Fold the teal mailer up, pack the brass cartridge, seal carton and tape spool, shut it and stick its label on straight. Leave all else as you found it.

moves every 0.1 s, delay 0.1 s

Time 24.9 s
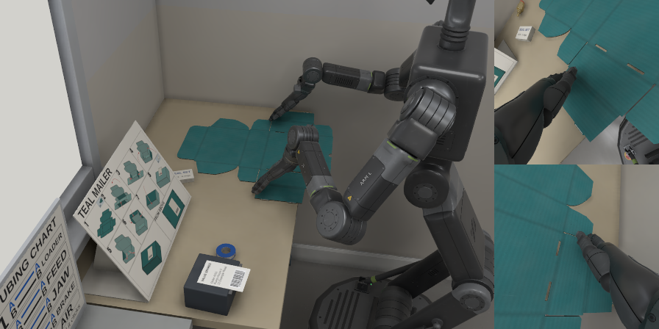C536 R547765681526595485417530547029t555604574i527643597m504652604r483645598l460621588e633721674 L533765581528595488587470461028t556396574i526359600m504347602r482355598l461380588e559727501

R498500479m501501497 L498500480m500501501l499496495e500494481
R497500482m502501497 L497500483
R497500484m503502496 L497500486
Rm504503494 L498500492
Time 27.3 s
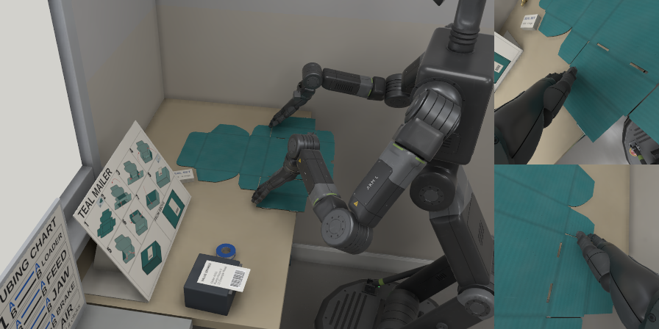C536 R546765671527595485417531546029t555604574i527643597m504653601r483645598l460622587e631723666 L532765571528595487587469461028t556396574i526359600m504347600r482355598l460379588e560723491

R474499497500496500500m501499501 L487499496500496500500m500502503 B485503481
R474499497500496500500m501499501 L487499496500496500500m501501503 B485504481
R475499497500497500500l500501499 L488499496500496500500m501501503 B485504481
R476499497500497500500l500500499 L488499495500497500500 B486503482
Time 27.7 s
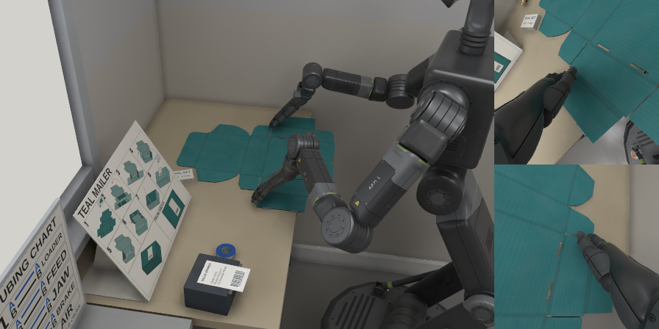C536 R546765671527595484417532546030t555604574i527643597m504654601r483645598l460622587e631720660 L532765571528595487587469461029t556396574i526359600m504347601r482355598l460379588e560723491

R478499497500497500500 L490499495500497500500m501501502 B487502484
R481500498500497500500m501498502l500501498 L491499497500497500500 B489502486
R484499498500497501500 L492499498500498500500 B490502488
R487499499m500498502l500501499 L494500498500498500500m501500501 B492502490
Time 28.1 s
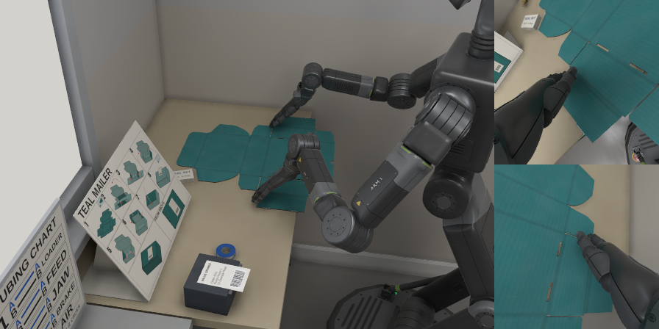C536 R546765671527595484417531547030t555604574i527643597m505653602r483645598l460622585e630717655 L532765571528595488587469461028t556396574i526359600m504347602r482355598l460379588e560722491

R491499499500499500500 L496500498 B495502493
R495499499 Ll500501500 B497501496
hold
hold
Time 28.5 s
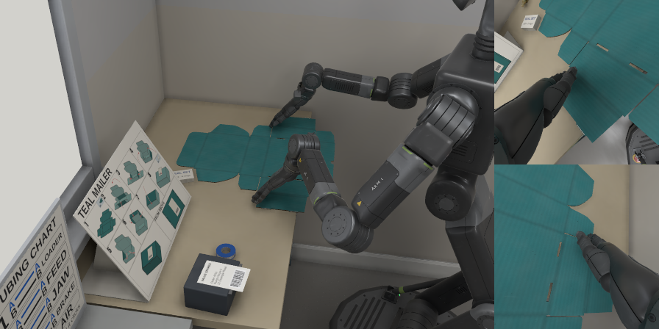C536 R546765671527595484417531547029t555604574i527643597m505653602r483645598l460623585e630715652 L532766571528595488587470460029t556396574i526359600m505346602r482355598l461380589e560721491

Ll499496495
hold
Lm500500499
hold
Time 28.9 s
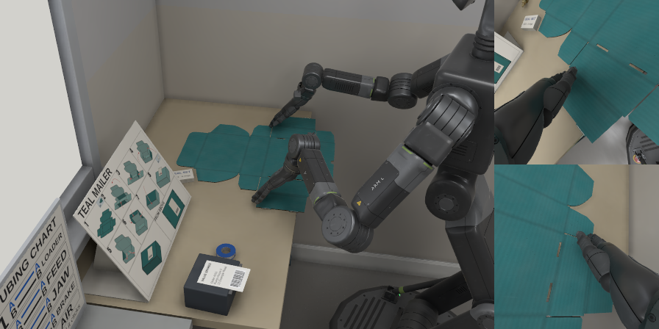C536 R546765671527595484417531547029t555604574i527643597m505652603r483645598l460623585e630715652 L532765571528595488587470461029t556396574i526359600m505346602r482355598l461380589e560721491

Rm500499501 Lm500501500
Lm500499498
hold
Rm499499502 L501500499
R501498500500500500500 L500498499500500500500m500499497
R502491507m499500500 L495489496500504501500m500499496
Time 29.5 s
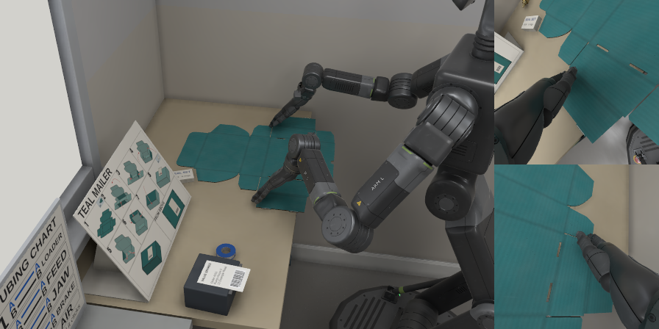C536 R546765671527595485417531547029t555604574i527643597m504652603r483645598l460623585e631715652 L532765571527595488587470460028t556396574i526359600m504347603r482355598l460380588e560721491

R503481515 L489477492500509501500m500498496
R510477511501498501500m500501498 L480477488502514503500
R520480498501496502500 L474487486503517504500m500500501
R530489482502494503500 L471493485503518505500
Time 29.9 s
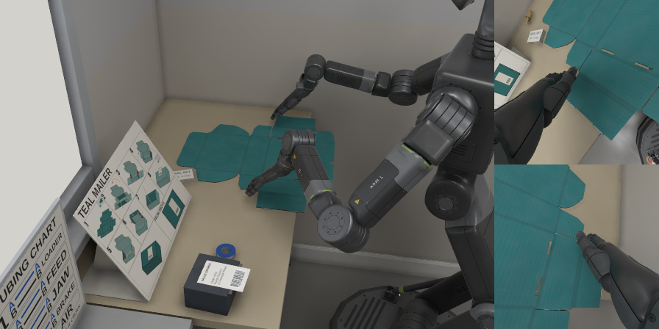C536 R549758675526595486416530546029t555604574i527643597m504652603r483645598l460623585e632714655 L525758567522597485580474447029t556396574i526359600m504346600r482355598l460380588e557717487

R533498469502492504500 L470495486504518505500
R535503463501491504500 L468497487505518505500
R535504462501491504500 L467498488505518505500
R534504462501491503500 L466499490505518505500
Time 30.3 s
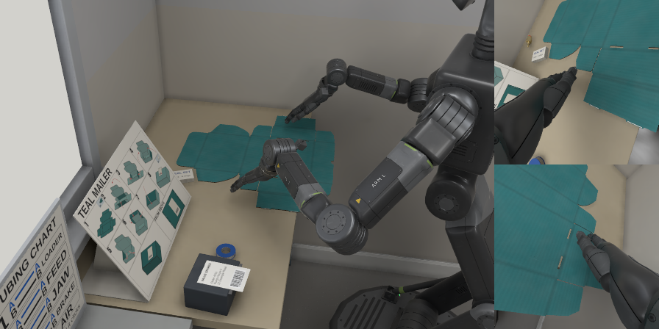C536 R563757663521597492410523536029t555604574i527643597m504653602r483645598l460623585e649721655 L511757561511598486564483425029t556396574i526359600m504347602r482355598l460379588e554710479

R534504462500492503500 L466500492505518505500
R534504464500492504500 L468503496504517506500
R534504464501491504500 L469505500504517507500
R533504463501491504500 L470509505504517508500
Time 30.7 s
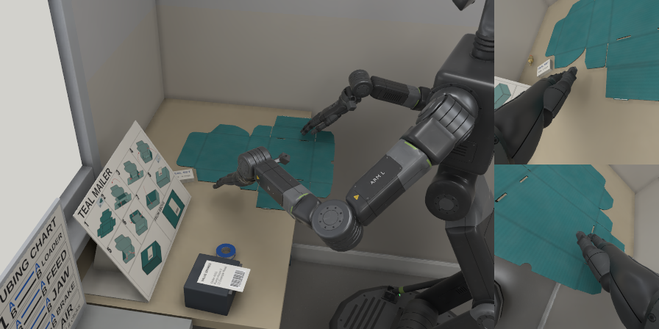C536 R577759647516599496405517525029t555604574i527643597m504653602r483645598l460623585e666726653 L496758559500600491543492410029t556396574i526358600m504347602r482355598l460379588e551706478

R532504465500492504500 L471511509504516510500
R531505466500492503500 L472513513505516511500
R529506469500492503500 L473514515505515511500
R522514476500494502500 L482509511503510508500
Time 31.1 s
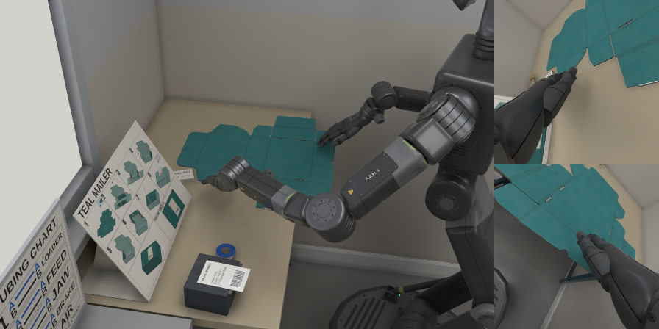C536 R590761632511599499401511513029t555604574i527643597m504653602r483645598l460623585e682727649 L483764564486599500521503402029t556396574i526358600m504347602r482355598l460379588e548707485

R515525484500496502500 L493503505
R508528492 L499500500
R503524497
R500522499
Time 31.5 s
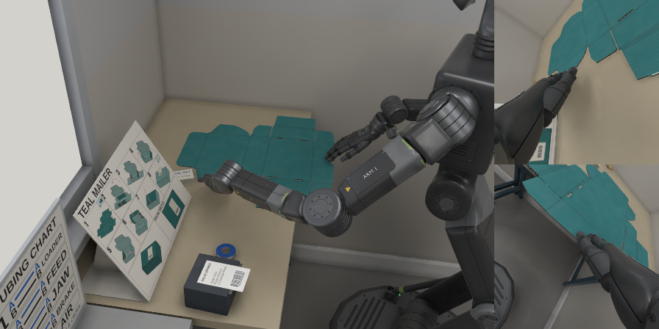C536 R595771626508600500401508508029t555604574i527643597m504653602r483645598l460623585e691727645 L479765566481598503515505401029t556396574i526358599m504347602r482355598l460379588e547708491

R500521500
R501515500m501500501
Rm501499502 L500499501501501500500
L500504511503502501500
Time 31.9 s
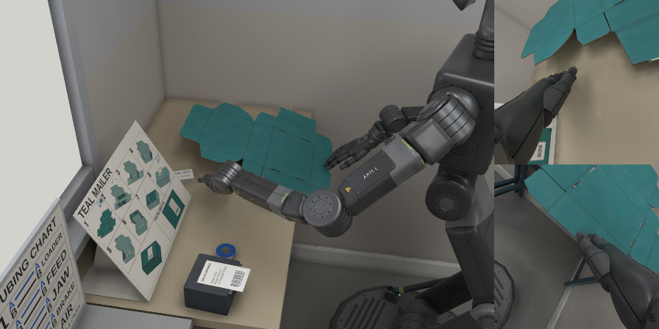C536 R595778626508600500401508508030t555604574i527643597m504655600r483645598l460623585e692728643 L479765566481598503515506401029t556396574i526358599m504347602r482355598l460379588e547708490

Rm501498502 L499510524505502502500l500501500
R500500501 L499514533506502503500
Rm501498503 L499513534506503503500
Rm501498503 L500511534505503502500l499496495
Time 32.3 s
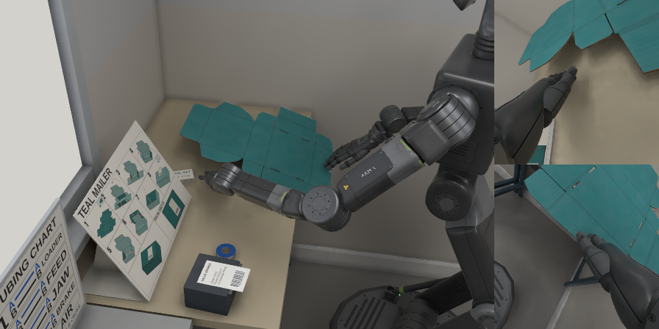C536 R595778626508600500401508508030t555604574i527643597m504654601r483645598l460623585e692728643 L479770576479597511511513402029t556396574i526358599m504347602r482355598l461382591e547711498

L500508533505502502500
L501506533504502502500
Rm500499501 L503503534503502501500
L504502533503502500500
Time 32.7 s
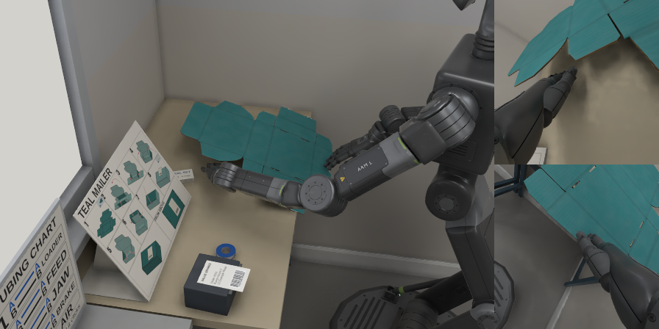C536 R595778626508600500401508508030t555604574i527643597m505654602r483645598l460623585e692728643 L478774591477596518507520402029t556396574i526358599m504347602r482355598l460380589e548713512

Rm500499500 L503501532
L502501522502501501500
Rm500498502 L501499508
Rm500498502 L501499500
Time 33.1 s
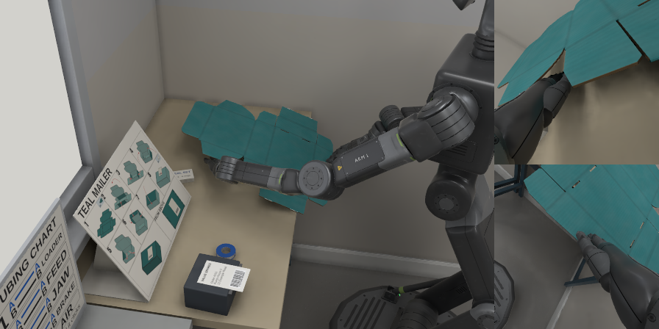C536 R595778626508600500401508508029t555604574i527643597m505653602r483645598l460623585e692728643 L480775602477595521505523403029t556396574i526358599m504347602r482355598l460380588e548711524

hold
hold
hold
Rm499499501
R501500500
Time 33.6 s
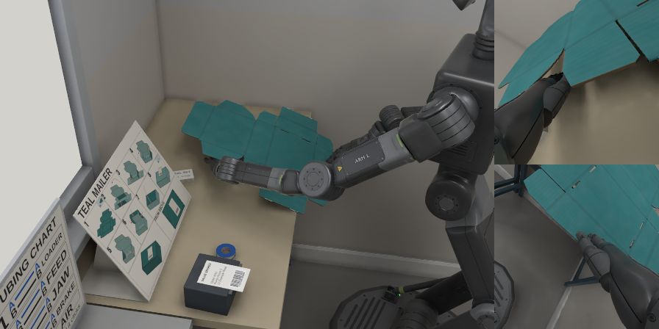C536 R595778626508600500401508508029t555604574i527643597m505652602r483645598l460623585e692728643 L480775602477595521505523403029t556396574i526358599m504347602r482355598l460379588e548711524

hold
Rm499499502
Li501497497
Ll500498497
hold
R500493499500500500500m499499501 L500495501502501499500
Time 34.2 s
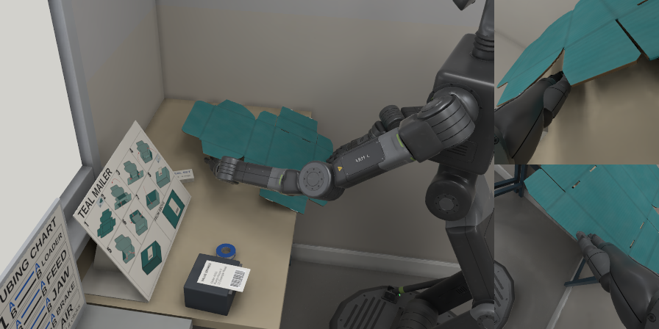C536 R595778626508600500401508508029t555604574i527643597m505653603r483645598l460623585e692728643 L480775602477595521505523403030t556396574i527356597m504347602r482355598l460379588e548711524

R498484500500501502500 L500490501504501499500i500501500
R487481505500500505500m499500500 L500491501504501499500
R476483510500499507500m500501498 Li500501500
R464487515500497507500
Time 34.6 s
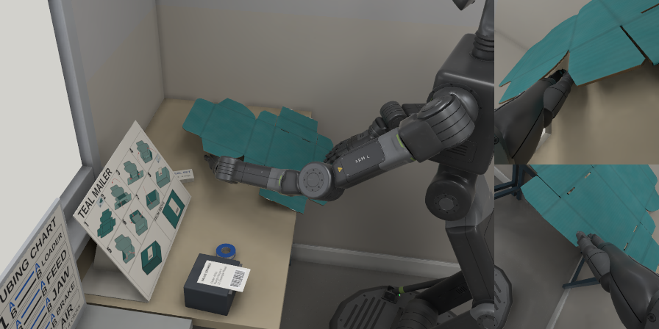C536 R593774627505600500400505509029t555604574i527643597m504652604r483645598l460623585e691727644 L480772603478594525504527404029t556396574i527357597m504347602r482355598l461380588e548711524

R456492519500496507500m501501499
R453496521501496505500
R454500519500497503500 Li500500501
R466506513500498501500 L501498500
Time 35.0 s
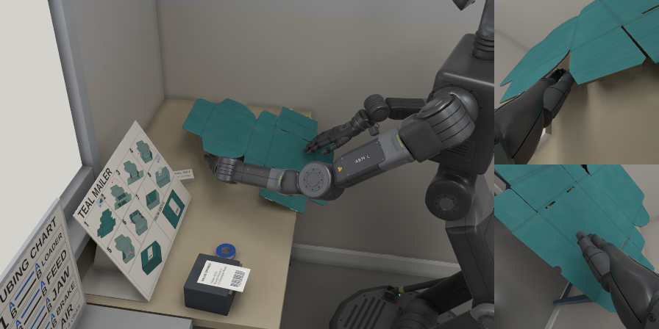C536 R575770635496600500400496503030t555604574i527643597m504653602r483645598l460623585e678728648 L480772603479594526504527404029t556396574i527357596m504347602r482355598l461380588e548711524

R482512507
R496515503
R505517500 Lt502501500i500500499
R509518500 Li500499499
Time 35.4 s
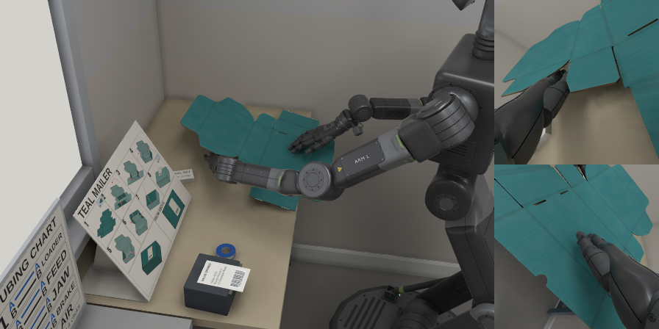C536 R565773639493600500400493502031t555604574i527643597m505656598r483645597l460623585e670729648 L480772603479594526504527404029t555396574i527357598m504347602r482355598l461379588e548711524

R511520500i500500501r500499501 Lt503501500
R510518500i500499502m499495506 L504489500501501500500t503501500
Ri500497504m499493509 L510477499502501500500
Ri500495506m499491512r499496506 L516472499503501499500t501500500i499499499
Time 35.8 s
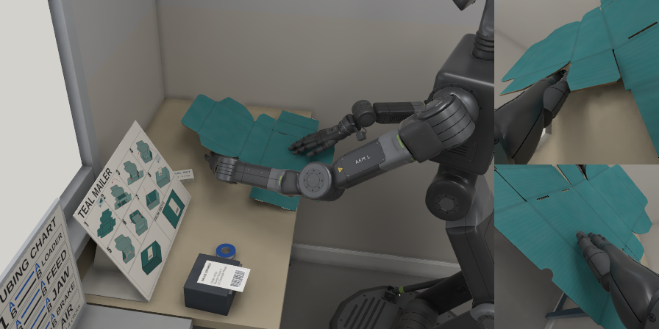C536 R566777639488599501401488501036t555604574i527647592m505661591r483650591l460623585e674729647 L480771603479594526504528404030t558397574i527357597m504347602r482355598l461379588e548711522

R507512499499500492500i500494507m499489515r499495507 L519472499502502498500e500503471
Rm499488516r499494508 L522475500501502498500t498499500i500499498e499500474
R506514500m499487517r500492510 L524477502500502498500t498498499i500499498
Ri501494507m499485518r500492510 L527480504499503497500i500500499
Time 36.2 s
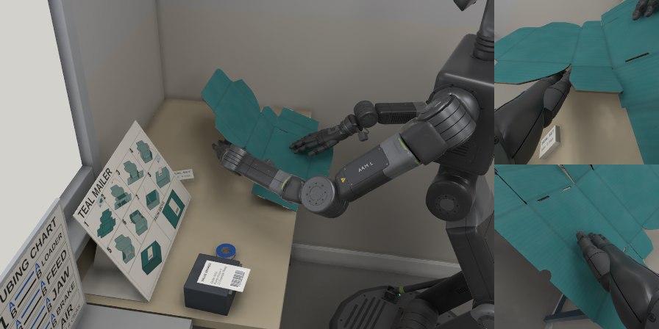C536 R567776639486599501401486501035t555604574i526646593m504662590r482650591l460623585e675729647 L488760602481594529503530405031t555397576i526356596m504347602r482355598l461379588e548713510

Ri501493507m499484519r500492510 L529484505498504497500t502499497i500501501
Ri501493508m499484519r500491510 L530493504497503497500t501499497
Rm498485517 L531505501496503495500t503499497
Rm498484516r500494505 L529514499497503493500t504501499
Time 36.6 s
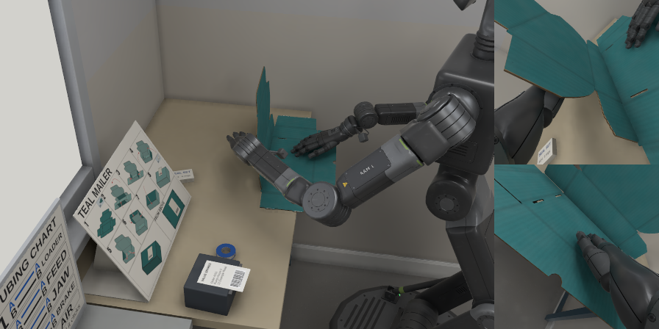C536 R567777638487599500401487500030t555604574i527642598m505655600r482644598l460623585e674729647 L502754603486595527500527404028t551394574i526356596m504347602r482355598l461379588e549714503

Rr500494505 L526519498498503492500t505502499
Ri499498502 L525522497498503490500t506502500
Rr500496504 L525523497499503489500t505502501
Ri499499501m497486513 L526522496499503487500t505503502
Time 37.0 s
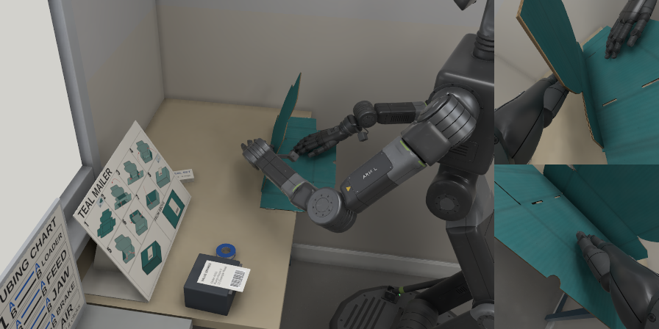C536 R567777639487599500401487500029t555604574i527641600m505654602r482642600l460623585e674729648 L512761602498597524499524403027t553394572i526356596m504347602r482355598l461379588e552716502

Ri499500501r500497503 L527519496499504486500t504503502
Ri499500500m497485513 L518512497500503490500t505503502
Rm497485514r500497503 L507504499t504502502
Rr500497503 L501500500500501499500t504502501
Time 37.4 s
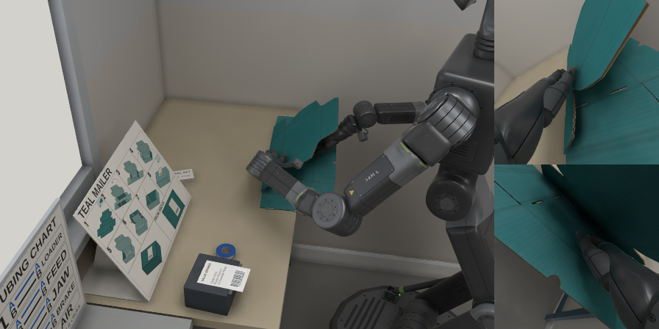C536 R567777639487599501401487500029t555604574i527643599m505654601r482643599l460623585e674729648 L523768600517596524500524403029t555396574i526356596m504347602r482355598l461379588e555720502

Rm497485514r500498503 Ll500501500
Ri500500499
Ri500501499r501498502 L499500501t504503501
Ri500501498r501498502 L492495501499498504500l499496495
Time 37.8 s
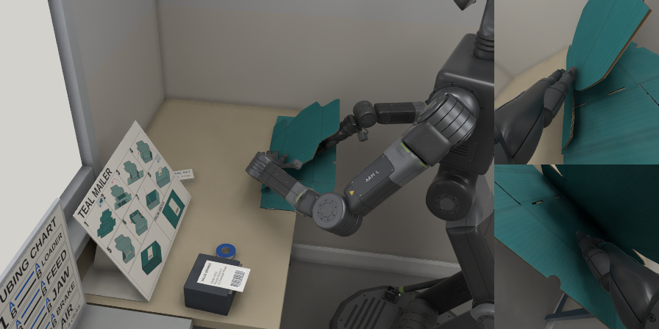C536 R567777638487599500401487500029t555604574i526642599m505653602r482643600l460623585e674729647 L523768600518595524499524403029t555396574i526356596m504347602r482355598l461381590e555720503

Rr501499501 L483490500499496509500
Ri500500498 L475490500499496510500t504502501
Ri500501497 L471495501499497508500t502501501
Ri501501497m496484514 L469499502498498506500
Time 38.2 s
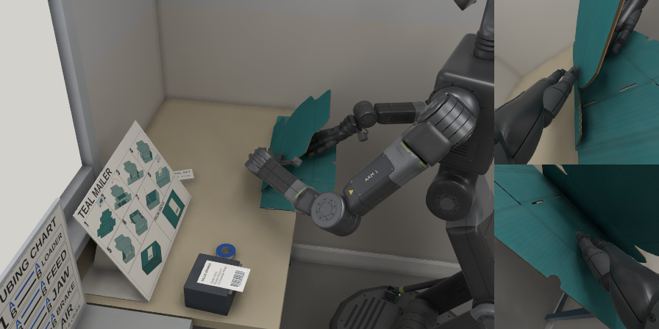C536 R567777638487599501401487500029t555604574i526642599m505654601r482643599l460623585e674729647 L517765599508597523501523403031t559398574i526356596m504347602r482355598l461380589e553718502

Ri501502496r501499501 L468502502497498505500
Ri501503494m496484515r501500501 L470503497496498504500
Ri501503493r501500500 L473504490495498503500
Ri501504493 L480505482494497502500t500500499
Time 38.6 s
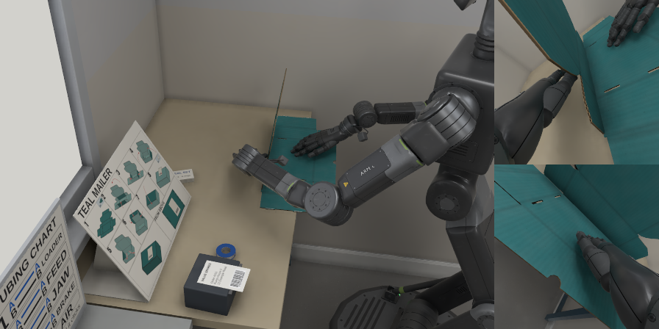C536 R567777638488599501401488500030t555604574i527643598m505654601r483644599l460623585e674729647 L503766599501598520503520402032t559398575i526356596m504347602r482355598l461380588e550715507

R504510501i500502496r500498502 L487505475493497501500t496498499
R500503501i499498503m496482517r500499501 L494503470494497500500t499499499
R493493501i499498504 L499501468494497500500t497498500
R488486501i500498504r500501499 L502501468494497500500t499499500
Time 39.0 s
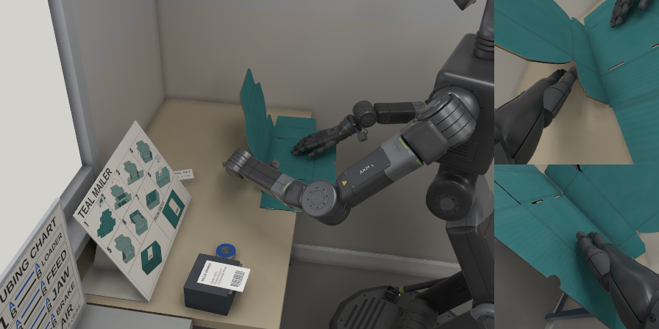C536 R566776638489599501401489500029t555604574i527645594m505651604r483643599l460623585e672729648 L497768587499600510508510401030t557397574i526356596m504347602r482355598l461379588e548712500

R487483501499501493500i500499502m496486511 L502501469495497499500
R492479505500500486500 L502501479497498499500e500495482
R499474510500499478500m499498502 L501499492
R502472513500499474500m501507495
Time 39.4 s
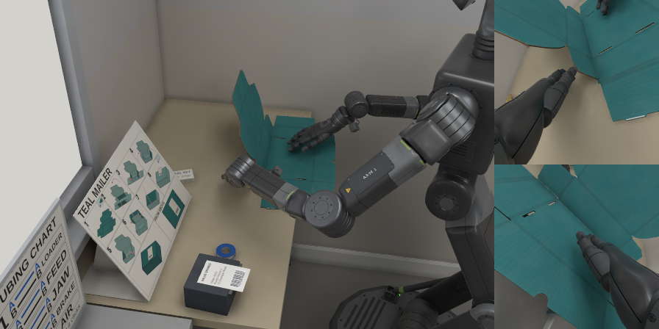C536 R562769639499600500400499500021t555604574i527644597m501636618r483645598l460623585e664727650 L498769576499600504511504401029t555396574i526356596m504347602r482355598l461379588e549711493

R501473513500499473500m503513490
R498475515500499472500m503512489
R494479517500500473500m502507493
R494491515500501479500m501505494
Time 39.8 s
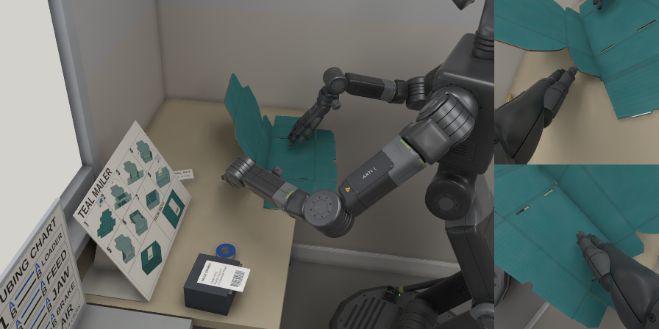C536 R563757647542591501409542499027t555604574i527644597m504649607r483645598l460623585e638715656 L498769576499600504511504401029t555396574i526356596m504347602r482355598l461379588e549711493

R495503511500501486500m500504495
R501512506m500503497
R507513503
R511515501501500500500
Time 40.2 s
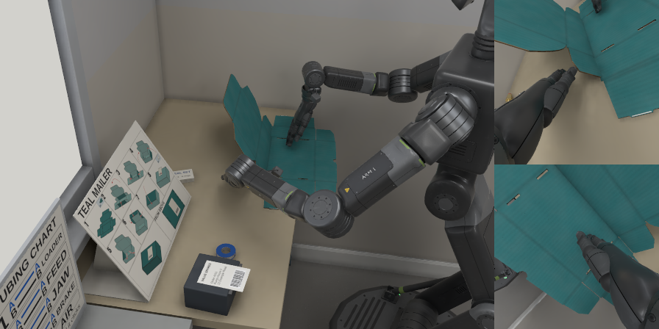C536 R561757650557582500418557499030t555604574i527644597m504653602r483645598l460623585e631712655 L498769576499600504511504401029t555396574i526356596m504347602r482355598l461379588e549711493

R511518500500500498500m499499501 Lt501500500
R509517501m499499502
R506515501m499497504 Lt502501500
Lt498499500
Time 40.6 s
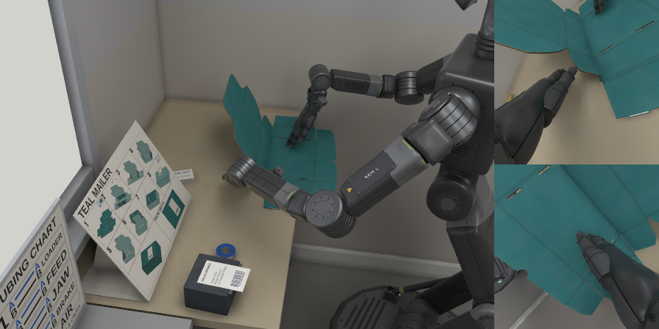C536 R564760651552585501415552500032t555604574i527644597m505659595r483645598l460623585e636715656 L498768576499600504511504401029t556396574i526356596m504347602r482355598l461379588e549711493

Rm499494508
Rm499493509 L499500501t500500499
Rm499492509 Lt501500500
Rm499491510 L499501501499500500500
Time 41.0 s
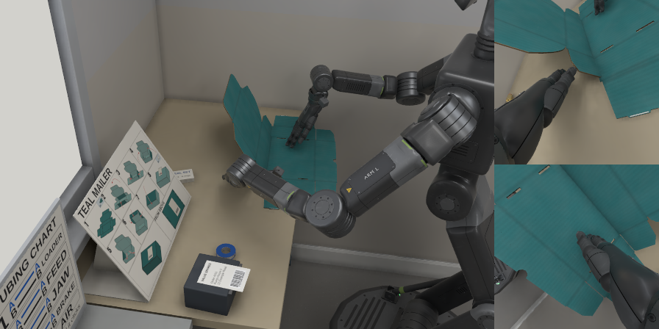C536 R564760651551586501414551500032t555604574i527644597m505659595r483645598l460623585e637715656 L498768576499600504511504401029t554395574i526356596m504347602r482355598l461379588e549711493

Rm499491511 L498501502
Rm499488513
Rm499488514
Rm498489512
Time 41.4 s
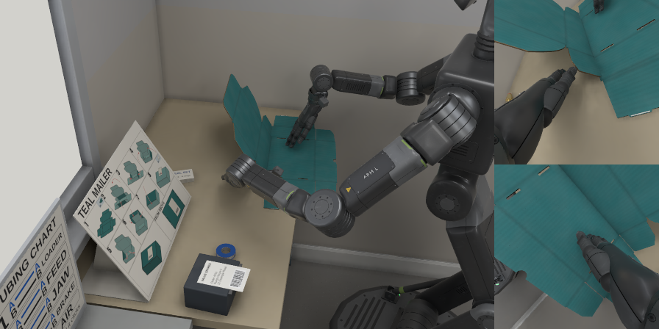C536 R564760651550586501414550500032t555604574i527644597m505657597r483645598l460623585e637715656 L498768576499600503511503401029t555396574i526356596m504347602r482355598l461379588e548711493

hold
Rm498488513
R505511501m499486515
hold
R505511501m499487514
R505511501m499486514
